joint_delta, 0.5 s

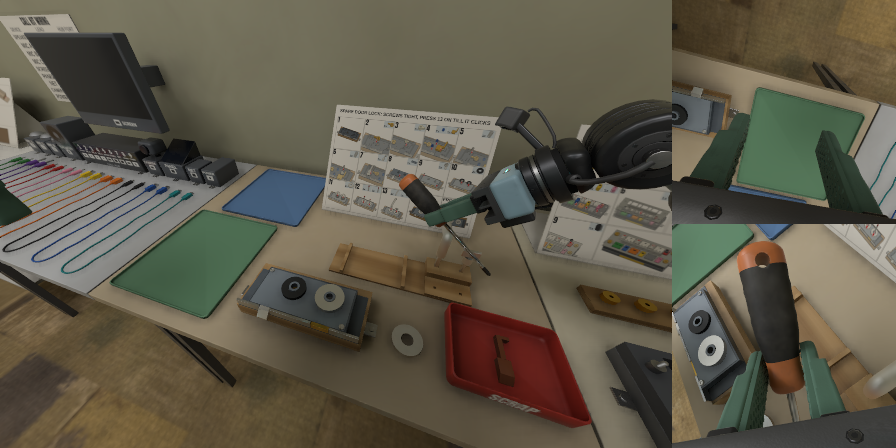R joints 142 67 -95 122 -75 51 13, 504 -187 191, 39 60 -70, 71 -68 -19, 26. L joints 159 58 -87 108 -58 115 -141, 403 300 305, 1 -1 -100, 33 94 -1, 54. Torso joints 330. Base. Camera 223 -4 419, 76 -4 -65, -5 -100 0

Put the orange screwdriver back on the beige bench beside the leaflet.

R537527444459415587649474 L507499492499499502500500
